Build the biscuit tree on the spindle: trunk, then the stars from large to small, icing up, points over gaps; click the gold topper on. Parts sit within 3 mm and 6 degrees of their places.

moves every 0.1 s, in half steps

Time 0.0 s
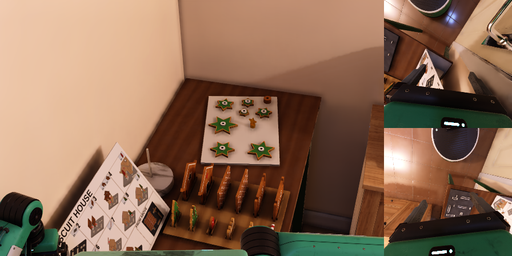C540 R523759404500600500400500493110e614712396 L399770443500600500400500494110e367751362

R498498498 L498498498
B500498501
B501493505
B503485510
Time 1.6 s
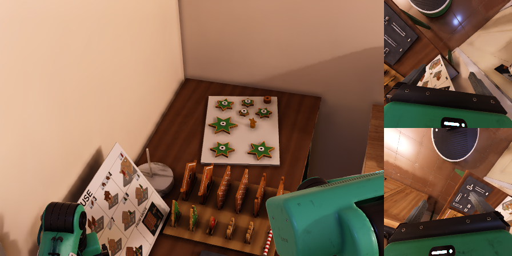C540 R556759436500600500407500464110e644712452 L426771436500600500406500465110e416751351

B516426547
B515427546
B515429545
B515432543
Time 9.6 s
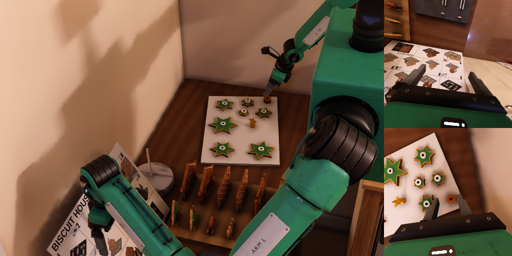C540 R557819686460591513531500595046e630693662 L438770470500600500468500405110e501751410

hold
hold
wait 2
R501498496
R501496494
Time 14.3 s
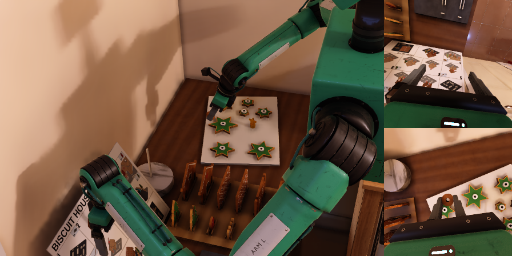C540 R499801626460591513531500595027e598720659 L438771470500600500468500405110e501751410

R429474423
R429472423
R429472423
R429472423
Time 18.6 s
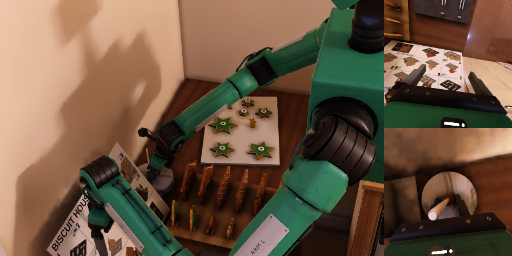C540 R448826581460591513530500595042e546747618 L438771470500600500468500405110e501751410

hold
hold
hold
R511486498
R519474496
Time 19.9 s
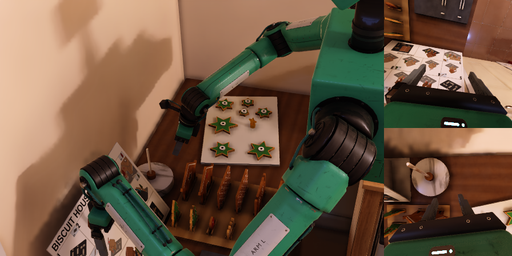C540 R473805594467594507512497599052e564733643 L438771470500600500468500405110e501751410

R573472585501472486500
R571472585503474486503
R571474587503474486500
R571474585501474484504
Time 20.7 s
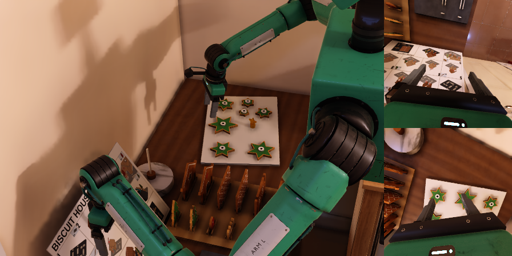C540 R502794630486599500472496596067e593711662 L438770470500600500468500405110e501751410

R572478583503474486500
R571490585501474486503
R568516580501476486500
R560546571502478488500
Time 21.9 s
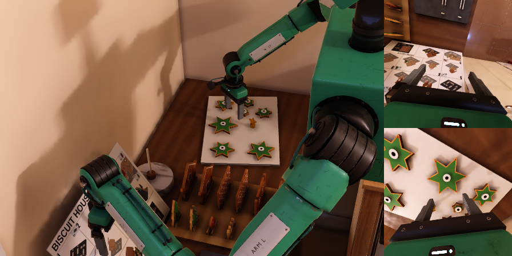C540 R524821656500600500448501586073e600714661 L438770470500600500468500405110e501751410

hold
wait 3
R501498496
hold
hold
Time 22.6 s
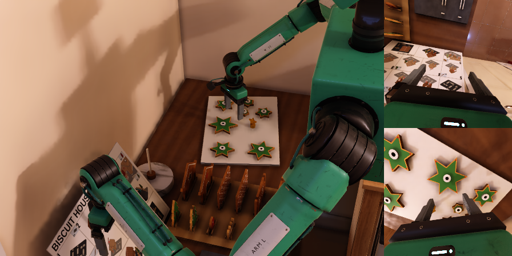C540 R524821656500600500448500586073e600714661 L438771470500600500468500405110e501751410

hold
R502508498
R502520498e484508497
R500536498
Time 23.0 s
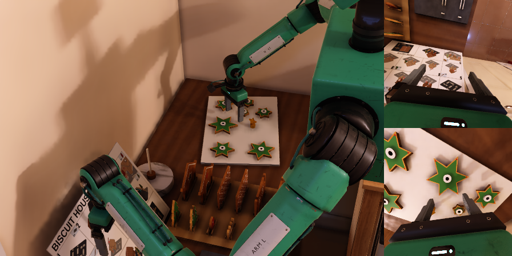C540 R524824656500600500448500586073e599715661 L438771470500600500468500405110e501751410

R498544498500500500495
R500538498
R502522498502500500494
R500508498
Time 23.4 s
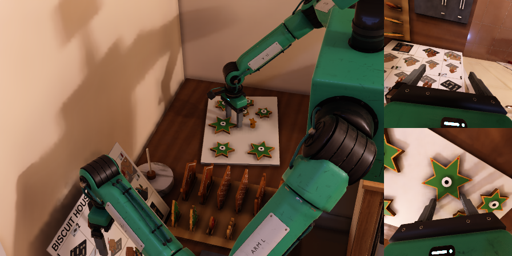C540 R523831656500600500448500586063e596719659 L438771470500600500468500405110e501751410

R502504498
hold
hold
R500498498500500500494
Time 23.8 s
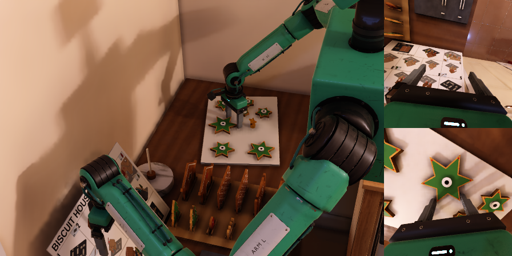C540 R524832656500600500448500585063e596719659 L438771470500600500468500405110e501751410

hold
R500498498500500500494
hold
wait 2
R502486498500500500494
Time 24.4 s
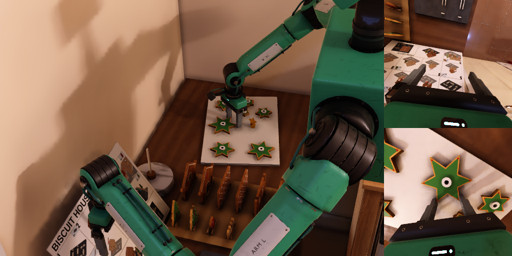C540 R523832656500600500448500585056e596719659 L438771470500600500468500405110e501751410

R500472498500498500500
R490450490500494502500
R474436475500490502500
R455438457500482500500
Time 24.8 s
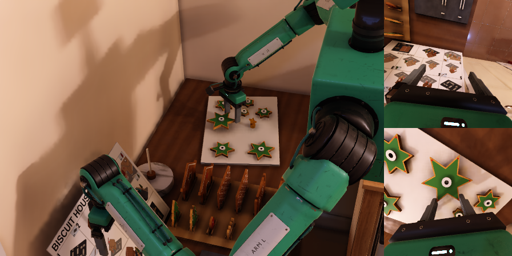C540 R521823654499600500445500583055e597716661 L438770470500600500468500405110e501751410

R438448441500474498500
R430456432500470498500
R428456431500470500500
R430456432500470502500
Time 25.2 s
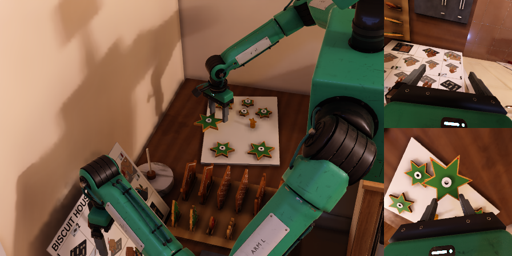C540 R509815643500600500431500573055e587717659 L438771470500600500468500405110e501751410

R432456432500470502500
R431456434500470500500e428498482
R429454435500470500500e423500477
R429456434500470500500e424500473
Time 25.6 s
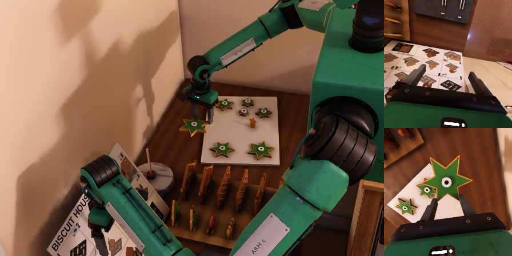C540 R492805628500600500416500554055e574717655 L438770470500600500468500405110e501751410

R430456432500470500500
R429456434500470502500
R429456434500470502500
R431458434500472500500
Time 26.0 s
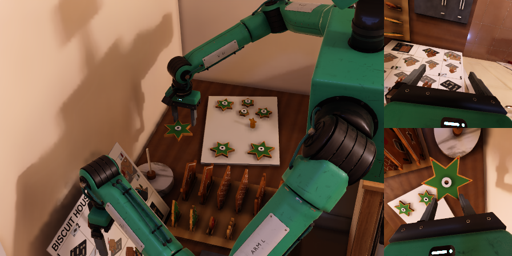C540 R477796614500600500406500534055e559717649 L438771470500600500468500405110e501751410

R430462432500474500500
R426472431500480502500
R426482431502488502500
R431492434502494500500
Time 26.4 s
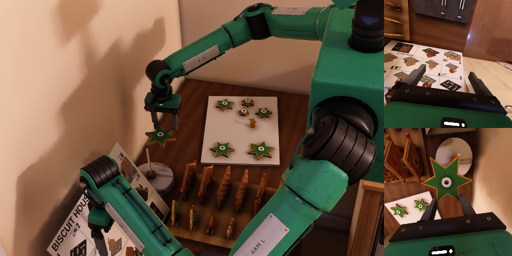C540 R461791599500600500402500520055e543716638 L438771470500600500468500405110e501751410

R440498442
R461506460
R481512480
R497508495
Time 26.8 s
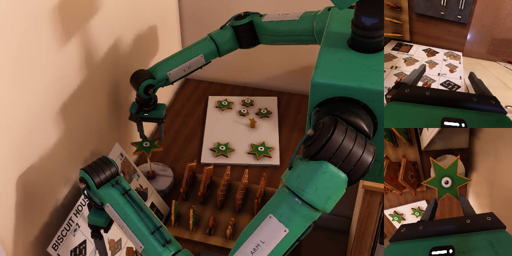C540 R451792590501600500402500519055e534717628 L438771470500600500468500405110e501751410

R502502500
hold
hold
hold
hold
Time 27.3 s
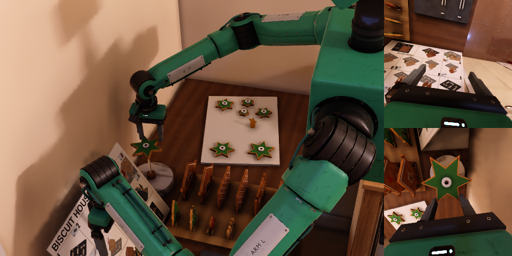C540 R451793590500600500402500519055e534718628 L438771470500600500468500405110e501751410

R504498501
R504498503
R504498503
hold
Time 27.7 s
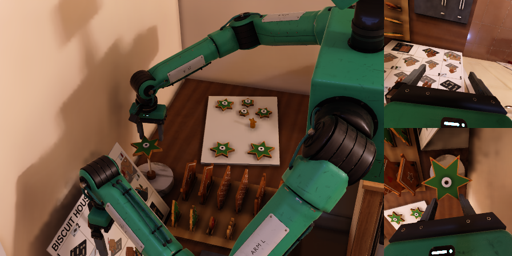C540 R451793591500600500402500519055e534718628 L438771470500600500468500405110e501751410

hold
R504500503
R505504507
R503510507
R501518504
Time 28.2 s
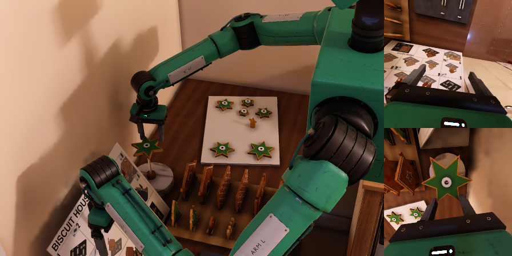C540 R452795592500600500402500519055e534718629 L438771470500600500468500405110e501751410

R502534500
R502554498
R504574499
R502584500
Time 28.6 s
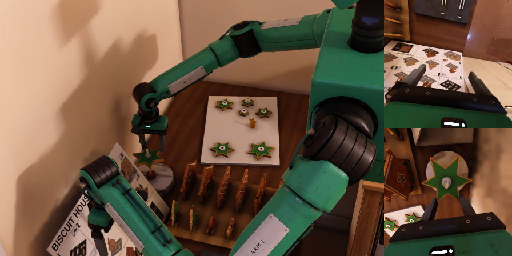C540 R452808592501600500402501519055e534723625 L438771470500600500468500405110e501751410

R502582500
R502574500500500502500
R502552498
R502530500500500502514
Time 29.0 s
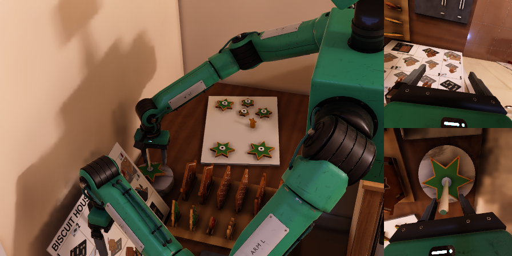C540 R452821592500600500402500519055e533730619 L438771470500600500468500405110e501751410

R502512500
hold
hold
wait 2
R504486503
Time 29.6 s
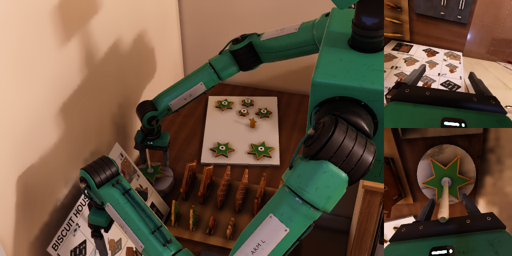C540 R452823592500600500402500519069e533731618 L438771470500600500468500405110e501751410

R506474509
R514468535500498500500
R529472561
R559482562500494500500
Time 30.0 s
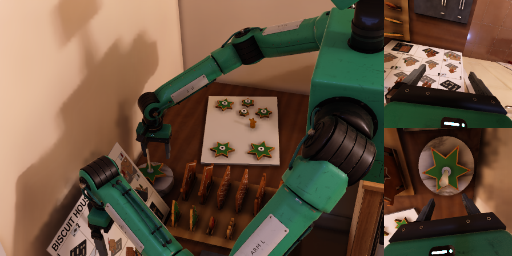C540 R454817598500600500402500518069e537728625 L438771469500600500468500405110e501751410

R589492548498488500500
R605500534498484500500
R610502529500482500500
R609504525500482498500
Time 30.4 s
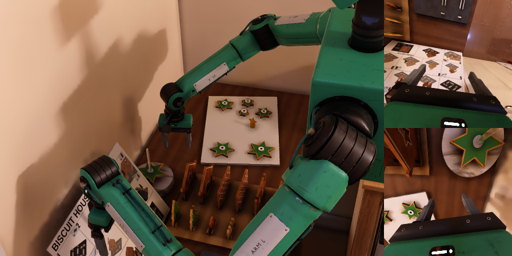C540 R474817607499600500400499508069e553726641 L438771470500600500468500405110e501751410

R609504525500484498500
R607504525500484500500
R609504525500484500500
R609504525498482498500
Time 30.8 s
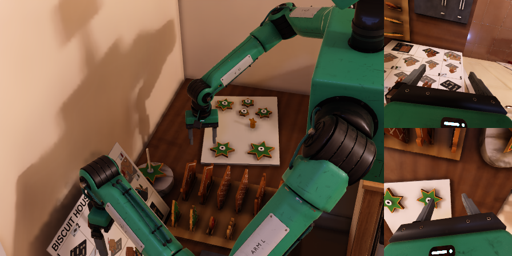C540 R496818612499600500400499496069e570722652 L438771470500600500468500405110e501751410

R607504525498482498500
R607504525500484500500
R610504523500484500500
R609502525500484500500
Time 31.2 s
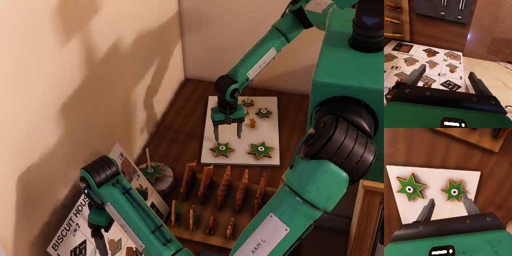C540 R519819617500600500401500483069e587717659 L438771470500600500468500405110e501751410

R607502525500484500500
R599504523500486500500
R588506519500486498500
R562510514500490498500
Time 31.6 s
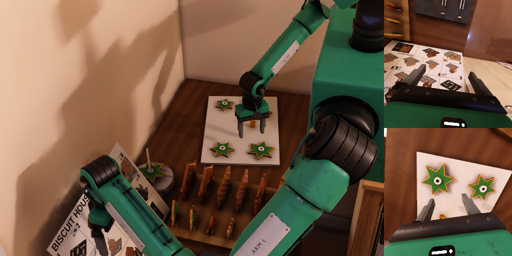C540 R539820622500600500404500472069e603711662 L438770470500600500468500405110e501751410

R537512507
R518508503
hold
hold
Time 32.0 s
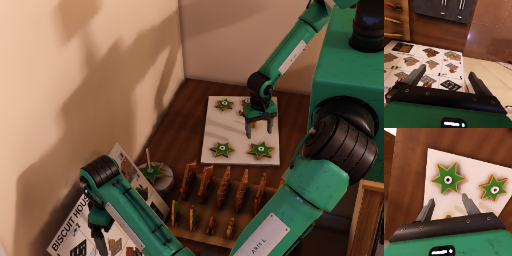C540 R544821624500600500404500471069e606710662 L438771470500600500468500405110e501751410

hold
hold
hold
R499498496
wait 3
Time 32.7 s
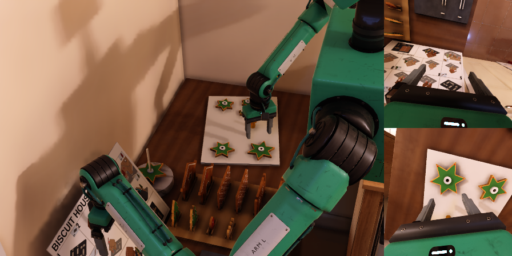C540 R544821623500600500404500471069e606710662 L438771470500600500468500405110e501751410

R500508498
R500522500
R498538500e476518495
R498546500500498500494
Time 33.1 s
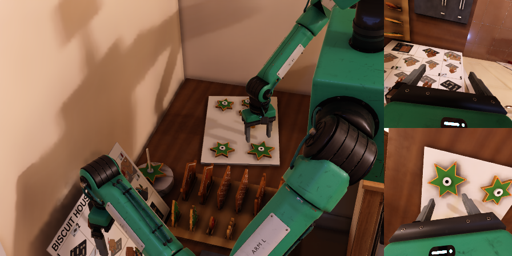C540 R544826624500600500404500471069e604712662 L438771470500600500468500405110e501751410

R498538498
R502522498500500500500
R502510498500500500494
hold
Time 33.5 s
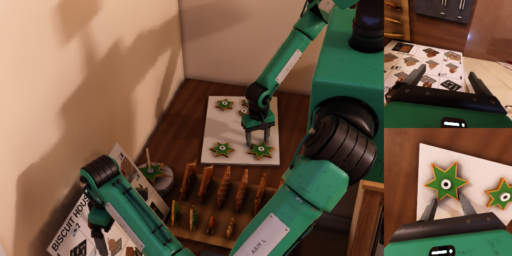C540 R543832624500600500405500470057e601715661 L438770470500600500468500405110e501751410

hold
R502498498500500502494
R502500498
R502500498500500500494
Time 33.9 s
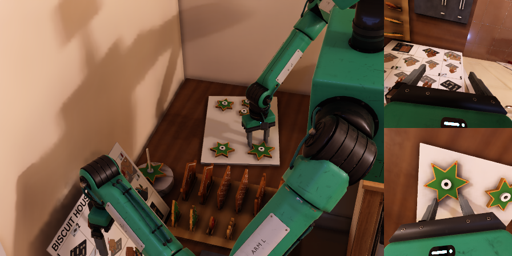C540 R543832623500600500405500470052e601715661 L438771470500600500468500405110e501751410

hold
hold
hold
R500486500500500500494
R498470500
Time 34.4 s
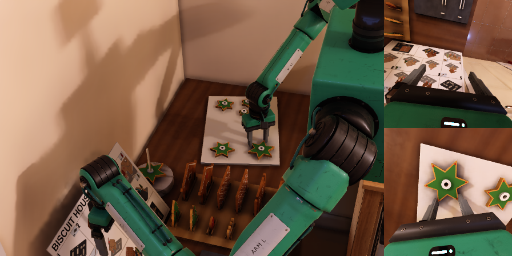C540 R543831624500600500405500470050e601715661 L438771470500600500468500405110e501751410

R481448492
R461434482
R434434475
R416444470
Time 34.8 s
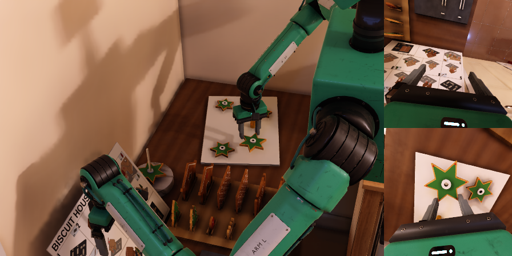C540 R533818620500600499405500470050e599712662 L438770470500600500468500405110e501751410

R405450465
R405450465
R405448465502500500500
R407448466e418502482
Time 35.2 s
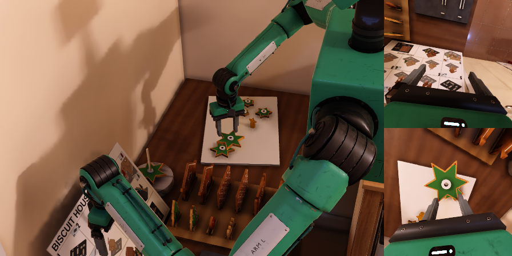C540 R513808613500600500405500470050e585715659 L438771470500600500468500405110e501751410

R405448465
R405450465
R405450465
R407450466500498502500
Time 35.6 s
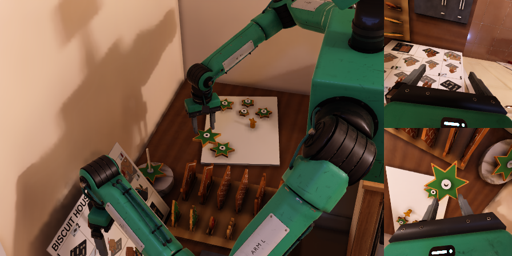C540 R492798606500600500405500470050e568715654 L438771470500600500468500405110e501751410

R407450466
R407452466
R403460463
R399468462
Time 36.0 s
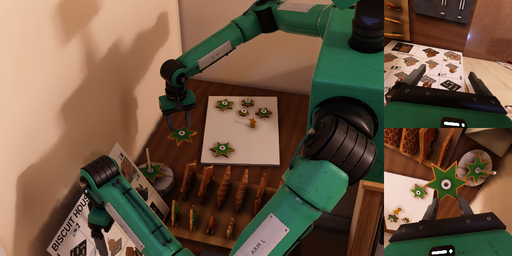C540 R472790599500600499405500469050e552714646 L438771470500600500468500405110e501751410

R397482464
R397492464
R405502465
R418508470
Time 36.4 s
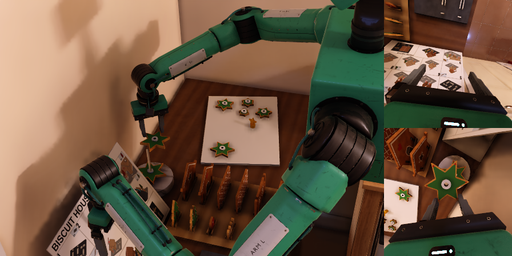C540 R451789591500600499405500469050e535714631 L438771470500600500468500405110e501751410

R449520480
R479524492
R500518502
hold
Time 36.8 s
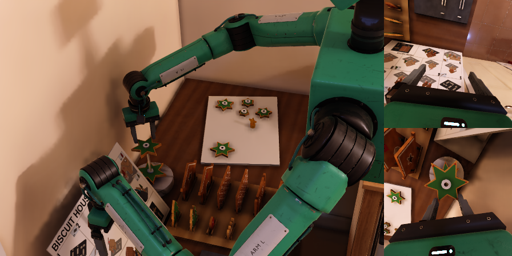C540 R446793590500600500405500469050e530716624 L438771470500600500468500405110e501751410

hold
hold
R502498498
hold
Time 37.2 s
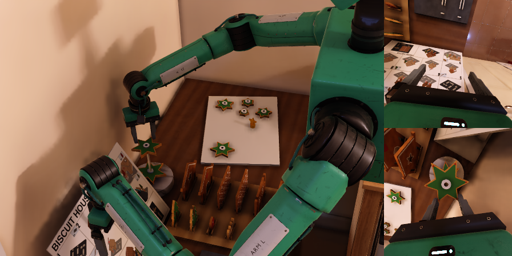C540 R446793590500600500405499469050e530716624 L438771470500600500468500405110e501751410

R502500502
R503502507500500498500
R503506507
R502510502
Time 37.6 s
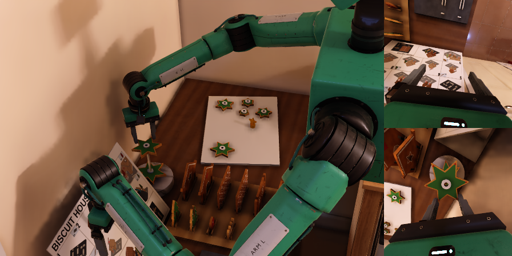C540 R446794591501600500405501469050e529716624 L438771470500600500468500405110e501751410

R502522500
R502536500
R502556500
R502572500
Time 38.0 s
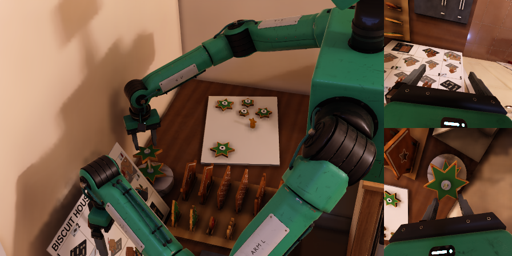C540 R446803591501600500405501469050e529720621 L438771470500600500468500405110e501751410

R502576500
R502572498
R500556498
R500536498500502502500
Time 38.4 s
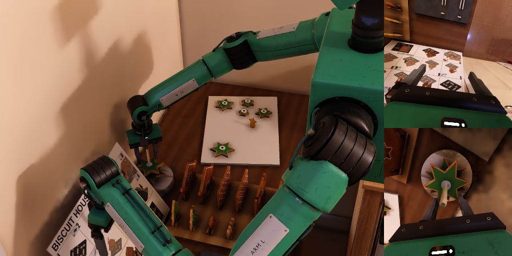C540 R446817591501600500405501469050e528727615 L438771470500600500468500405110e501751410

R502518498500502502514
hold
R502500500
hold
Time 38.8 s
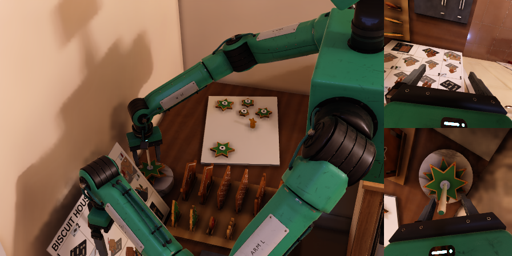C540 R445819590500600500405500470064e528728614 L438771470500600500468500405110e501751410

hold
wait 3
R504498503
hold
hold
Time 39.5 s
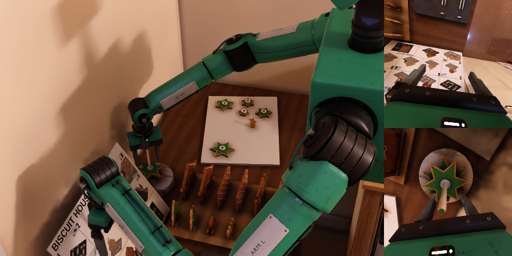C540 R445819591500600500405500470064e528728614 L438771470500600500468500405110e501751410

R504496501
hold
R504496501
R504486501
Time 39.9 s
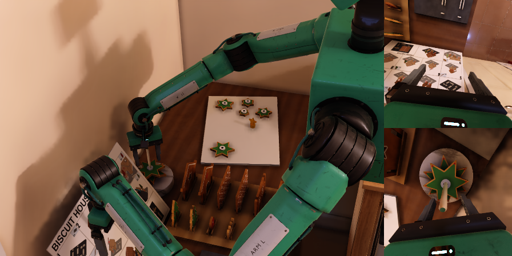C540 R446819591500600500405500470064e528728614 L438771470500600500468500405110e501751410

R509474504
R532468516500504500500
R559472530500508500500
R581482544500512500500
